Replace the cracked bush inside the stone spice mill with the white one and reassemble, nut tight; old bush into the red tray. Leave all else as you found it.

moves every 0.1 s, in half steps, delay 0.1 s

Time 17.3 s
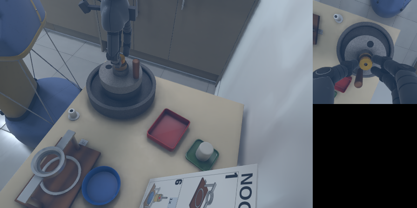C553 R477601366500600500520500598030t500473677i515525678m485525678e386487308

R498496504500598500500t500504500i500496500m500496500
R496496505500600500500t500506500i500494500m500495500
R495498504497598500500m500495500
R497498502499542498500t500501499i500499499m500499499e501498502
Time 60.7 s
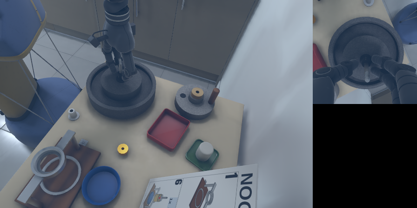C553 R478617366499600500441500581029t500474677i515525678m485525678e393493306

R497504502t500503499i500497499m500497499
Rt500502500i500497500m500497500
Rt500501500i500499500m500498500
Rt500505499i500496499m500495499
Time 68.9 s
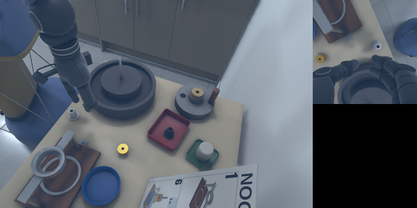C553 R451622337501600499437501578027t500475676i515524678m485524678e360502288

R444536512501508502500
R469526509500506503500
R486512505500504503500
hold
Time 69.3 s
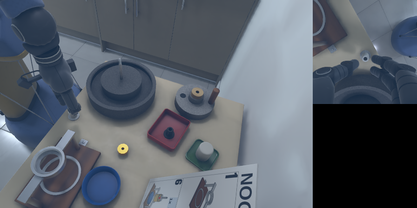C553 R441629339500600500441500580027t500475676i515524678m485524678e353510283

hold
hold
hold
R498514497
R498532494
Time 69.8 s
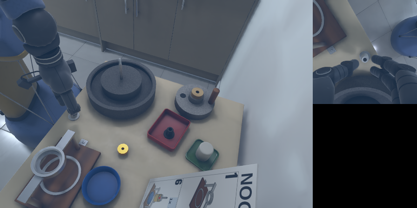C553 R441630339500600500441500581027t500475676i515524678m485524678e354510283

R498538494
R497530500t500503500i500496500m500495499
R497516502t500511500i500488500m500489499
R498504504t500502500i500498500m500497499
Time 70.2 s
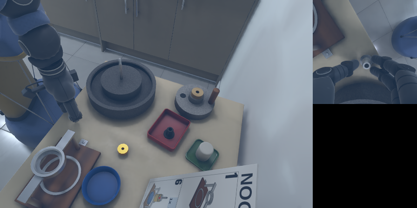C553 R440637338500600500441500581024t500476676i515523678m485522678e356514280

R500498503t500501500i500498500m500498500
Rt500501500i500499500
Rt500505499i500496499m500497500
Rt500506499i500495499m500496499
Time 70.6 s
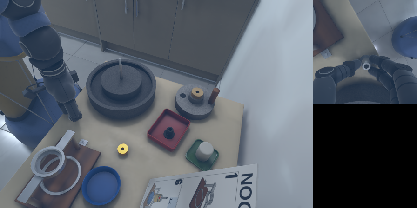C553 R440638338500600500441500581015t500480676i515518678m485518678e356515280

Rt500501500i500495500m500496500
Ri500499500m500499500
Rt500503499i500498499m500498499
Rt500505498
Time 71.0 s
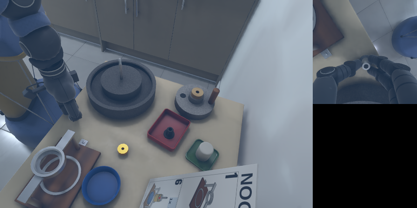C553 R441638338500600500441500581012t500481677i515516678m485516678e356515280

R498494501t500506498i500497499m500497499
R498482501
R500464503t500504499
R506440508i500496499m500496499
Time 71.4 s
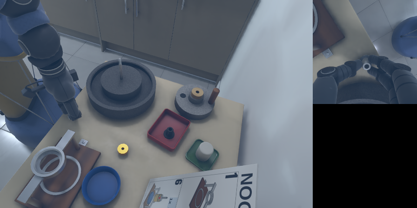C553 R441637338500600500441500581011t500483676i515516678m485517678e356514280

R514418515
R525406523
R538406534
R551412541
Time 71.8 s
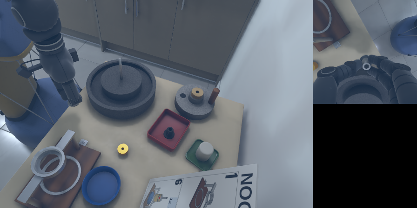C553 R445619341500600500441500581011t500483676i515516678m485516678e354504286

R559420545
R564428552
R570434555
R572442558
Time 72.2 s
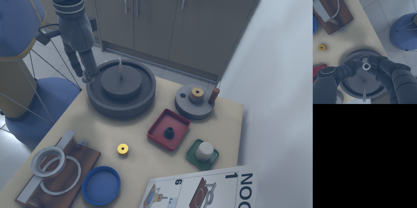C553 R458603351500600500441500581011t500483676i515516678m485516678e363490298

R575450559
R570466555e566482540
R559478548e566510515
R537496532e549524495
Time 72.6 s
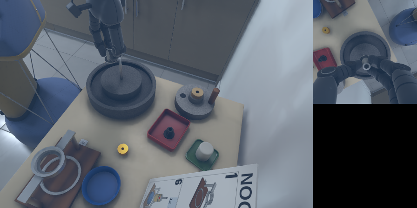C553 R473594363499600499441500581011t500483676i515516678m485516678e376480311

R519508515
R505508506
hold
hold
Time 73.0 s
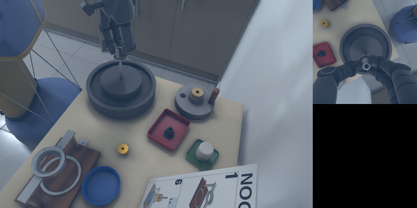C553 R478595366500600500441500581011t500483676i515516678m485516678e384483312

hold
R497504502
R497512502
R497514502
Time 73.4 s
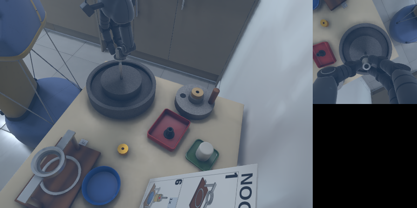C553 R478596366500600500441500581011t500483676i515516678m485516678e384483312

R497516502
R497528502
R498542501
R498552501
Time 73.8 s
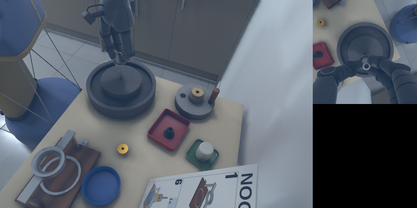C553 R477601366500600500441500581011t500483676i515516678m485516678e386485310

R497558502
R497558502
R498550501
R500534503
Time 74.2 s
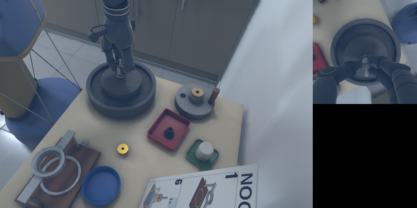C553 R477615366500600500441500581011t500482676i515516678m485516678e391490308

R497520502
R497508502
hold
hold
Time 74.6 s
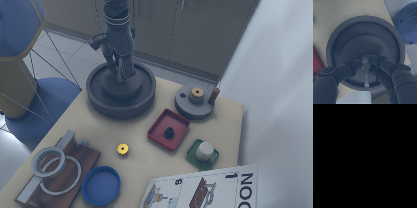C553 R478619366500600500441500581011t500482676i515516678m485516678e393492307

Rt500503499i500498499m500498499
R498498501t500501500i500499500m500499500
Rt500499500i500501500m500501500
Rt500498500i500502500m500502500
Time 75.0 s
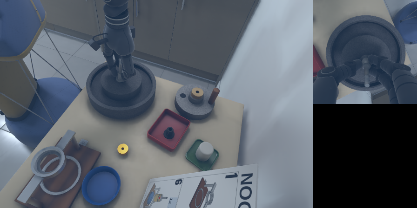C553 R478619366500600500441500581012t500482677i515516678m485517678e393492307

Rt500497500i500504500m500504500
R497494502t500496500i500505500m500505500
R497478502t500494500i500507500m500507500
R500454503t500495500m500505500
R504424502
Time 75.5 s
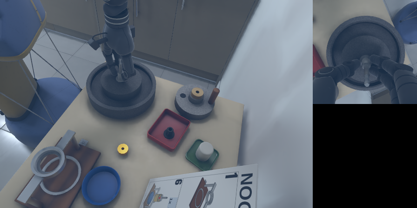C553 R477618366500600500441500581022t500477677i515521678m485522678e392492307

R511404502t500496500i500503500m500503500e478470517
R532404499t500489500i500511500m500511500
R554418494t500484500i500516500m500516500
R580442492e545492536
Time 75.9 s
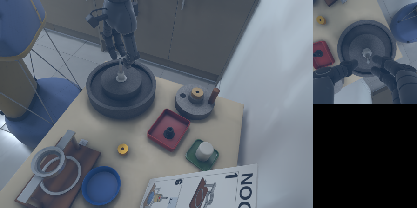C553 R481600366500600500441500581034t500471677i515527678m485527678e387485311

R597466489e571514527
R608492486e583518533
R609510485e584514541
R606524487e585520543
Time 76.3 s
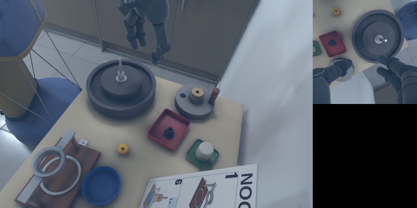C553 R500592363499600501441499581060t500458677i515540678m485540678e400484320

R604532489e589540531
R602542488e590556519
R596548487e587556522
R589552488e580550530
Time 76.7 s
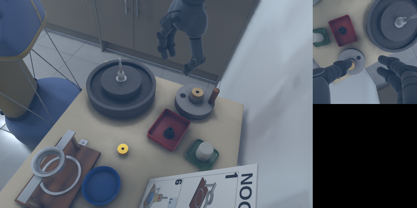C553 R523599360499600500441499581060t500458677i515541678m485541678e418491328

R583554490e577558525
R562550493e561558511
R539540495e543548500
R516520498
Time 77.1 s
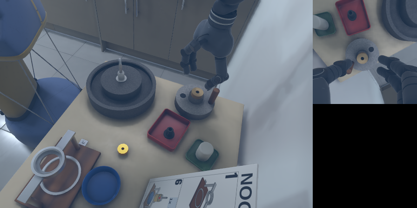C553 R540610358499600500441499581060t500458677i515541678m485541678e433501333

hold
R497498502
hold
R498502501
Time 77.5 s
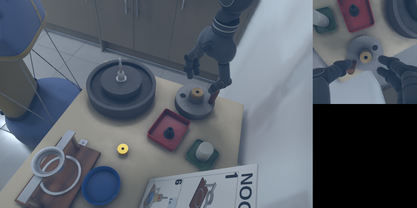C553 R542613357500600500441500581060t500458677i515541678m485541678e435503333

R500516503
R498536504
R497558502
R498570501
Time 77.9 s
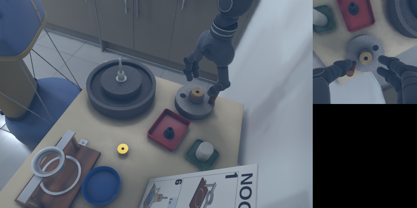C553 R543617358500600500441500581060t500458677i515541678m485541678e436505332

R498560501
R497540502t500504500i500496500m500497500
R497516502t500512500i500488500m500488500
R497504502t500512500i500488500m500488500
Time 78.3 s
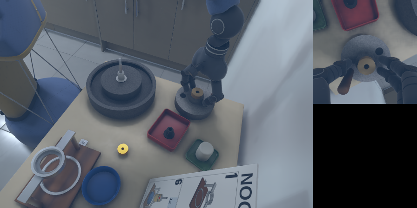C553 R543630357500600500441500581059t500458677i515540678m485540678e439511330

R498498501t500511500i500489500m500488500
Rt500506498i500496499m500496499
Rt500518494i500487496m500488496
Rt500528488i500479492m500479492
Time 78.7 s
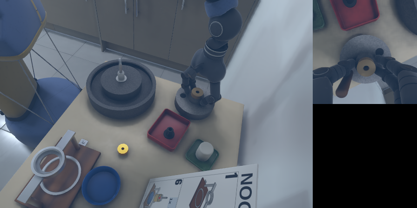C553 R543631357500600500441500581043t500467677i515532679m485533679e439511330

Ri500478493m500478493
Rt500530488i500475492m500475492
Rt500530488
hold
Ri500475492
hold
R497494502
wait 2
R497480502
R497462502e498498501
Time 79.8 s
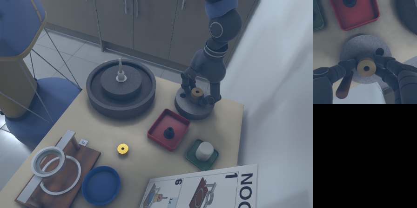C553 R543631357500600500441500581040t500469676i515531678m485532678e439512329

R490434503
R476410505
R459388509
R446390511
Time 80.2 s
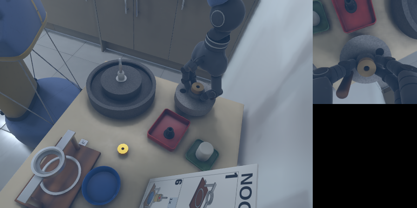C553 R541622357500600500441500581040t500469676i515531678m485532678e435507329

R433404511
R424418510
R418426512e444476470
R414428515e442480466
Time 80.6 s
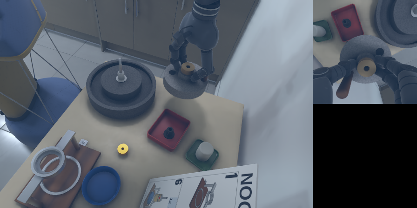C553 R527603359501600500441501581040t500469676i515531678m485532678e422496325

R408434515e440480468
R406438516e437478470
R404444515e437484467
R402450517e437488467
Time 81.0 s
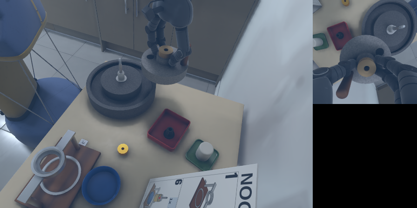C553 R511593361501600500441501581040t500469676i515531678m485532678e407492317

R399458516e436494466
R399466516e437496467
R410480513e438484482
R427494513e440470500
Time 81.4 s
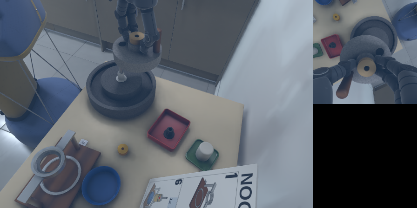C553 R488585365501600500441501581040t500469676i515531678m485532678e392490309

R453506511e457470510
R475512507e482486503
R491506502e499500498
Re500504497
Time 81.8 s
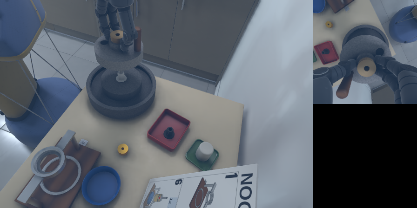C553 R477587366500600500441500581040t500469676i515531678m485532678e383485309

hold
hold
R498506504
R500526503
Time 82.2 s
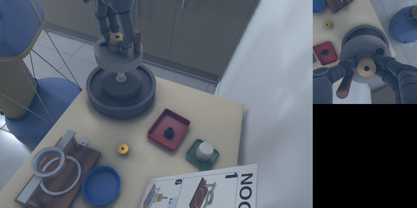C553 R477588366500600500441500581040t500469676i515531678m485532678e383485309

R498546501
R498550501
R497542502
R498528504
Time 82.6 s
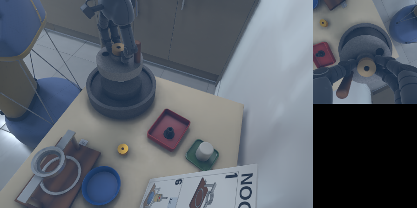C553 R478599366500600500441500581040t500469676i515531678m485532678e387489307

R498518504
R497514502
R497512502
R497512502
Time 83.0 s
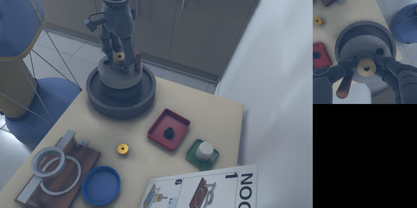C553 R478606366500600500441500581040t500469676i515531678m485532678e389492306

R498514501
R498512501
R497502502
hold
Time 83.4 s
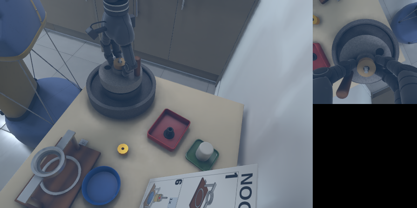C553 R478611366500600500441500581040t500469676i515531678m485532678e391494305

hold
hold
R498498501t500523492i500480494m500481494
R498500501t500508498i500493499m500493499
Rt500499500i500501500m500501500
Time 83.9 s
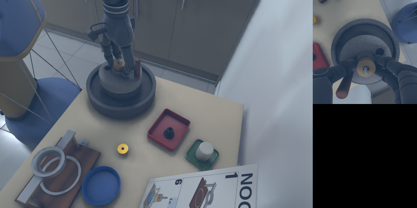C553 R477612366500600500441500581040t500469676i515531678m485532678e391494304

Rt500498500i500502500m500502500
Rt500497500i500503500m500503500
R498496501t500497500i500504500m500504500
R498478501t500492500i500507500m500508500
R497454502t500494500m500506500
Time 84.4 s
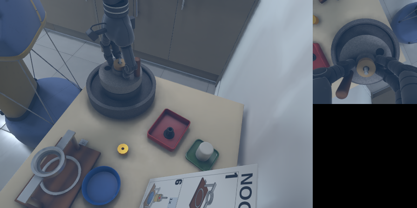C553 R478612366500600500441500581047t500465676i515535678m485535678e391494304

R497428502i500504500m500503500
R497414500500498500500t500505500i500495500m500495500e476474511
R501420484500496500500t500505500i500489500m500489500e475480507
R504440462500496500500i500494500
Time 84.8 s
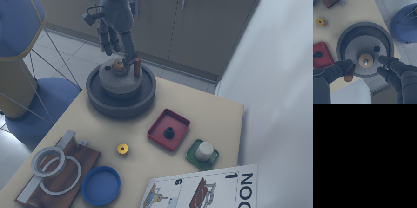C553 R477601366500600500441500581058t500460676i515540678m485540678e386489307

R506466432498494501500t500505500i500495500m500495500
R509486410498494501500i500497500m500497500e468486501
R511508399498494501500t500500501i500499500m500499500e472492496
R510522397499494498500t500504499i500495499m500495499e481512482
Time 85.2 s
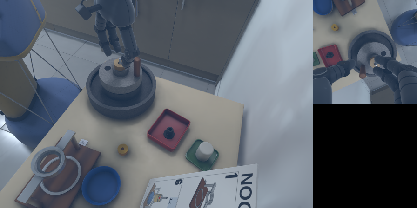C553 R479591353500600501437499578041t500467676i515531678m485531678e380487306

R510538397499494498500t500502500i500499500m500499500e491530469
R511548399497494500500t500505499i500496499m500497499e497536467
R509558406497494500500t500500501i500501500m500502500
R507566414497492500500
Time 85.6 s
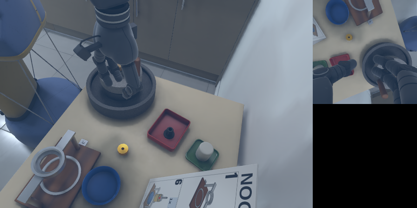C553 R482598331500600501434499575036t500470676i515529678m485528678e376491301

R505576424497492500500m500502501
R505586434497494500500
R504594452499494498500
R501592469499494498500
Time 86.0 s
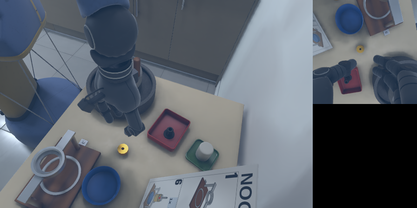C553 R483614313499600501430499572038t500469677i515529678m485530678e378499295

R499574486
R499550498
R495526504
R497506502499498498500
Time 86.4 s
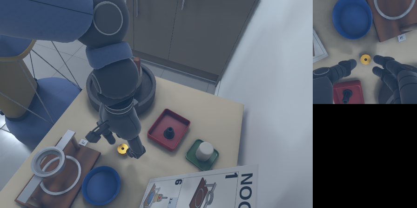C553 R484630309499600501428499570038t500469677i515529678m485530678e382507291

hold
hold
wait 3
R500498503
hold
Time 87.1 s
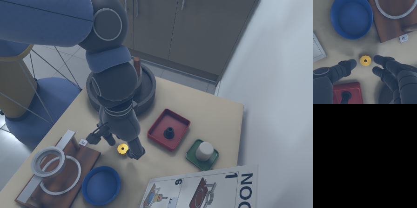C553 R484632309500600500428500569038t500469677i515529678m485530678e382508290

hold
hold
R498510501
R497522500
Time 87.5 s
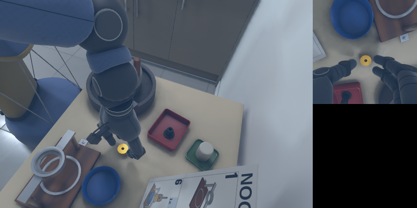C553 R484632309500600500428500569038t500469677i515529678m485530678e382508290

R497526500
R498520501t500505500i500497501m500495500
R498512501t500511500i500489501m500489500
Rt500504499i500498500m500497499
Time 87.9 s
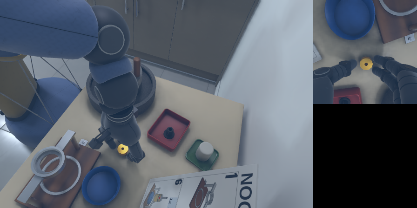C553 R484638309500600500428500569034t500471677i515528678m485528678e383510289

Rt500503500i500497500m500497500
Rt500502499i500498499m500498499
Rt500507498i500494498m500495499
Rt500510497i500491498m500493498
Rt500511497i500491498m500492498
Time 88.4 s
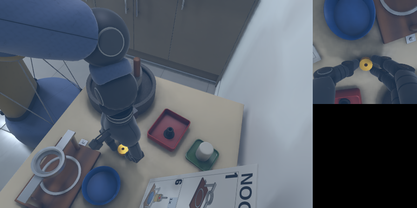C553 R484639309500600500428500569024t500477677i515523678m485523678e383511289

Rt500510497m500492498
hold
hold
R498482504500502500500
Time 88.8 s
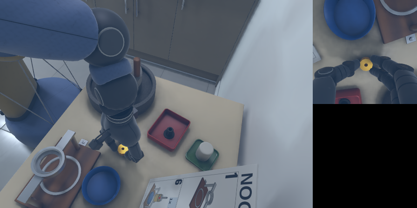C553 R484639309500600500428500569021t500478676i515522678m485522678e383511289

R498466507
R495444524499504498500
R493430540500506500500
R492422559500506500500
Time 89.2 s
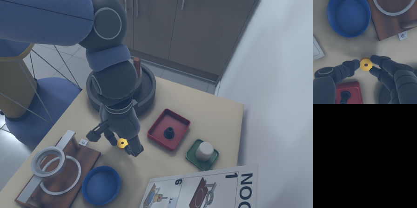C553 R484631312500600500429500571021t500478676i515522678m485522678e382508290

R492422572500506500500
R489426578500506500500
R489428581501506502500e504468525
R489432581501506502500e507470525
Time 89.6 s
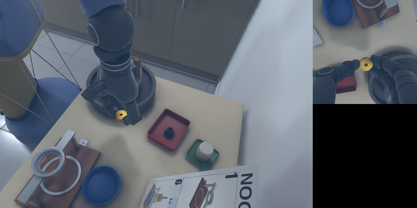C553 R482615326501600500433501574021t500478676i515522678m485522678e379499295

R490434586501506502500e506468528
R489436588500506500500e506468531
R488438590500506500500
R487444592501504502500
